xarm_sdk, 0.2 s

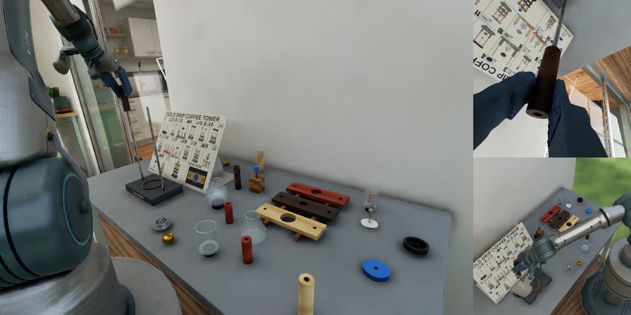R 524 509 378, 54 19 -82, -34 94 0, 21. Base. Camera -23 -320 423, 79 51 -34, 52 -85 -7
arm.set_servo_cartesian([524.5, 508.6, 377.8, -179.7, 34.8, -159.7])
arm.set_gripper_position(200)
base.move(0.0, 0.0, 0.0)

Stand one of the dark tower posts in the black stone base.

arm.set_servo_cartesian([523.9, 508.8, 354.4, -179.7, 34.9, -159.7])
arm.set_gripper_position(136)
base.move(0.1, 0.2, 0.0)
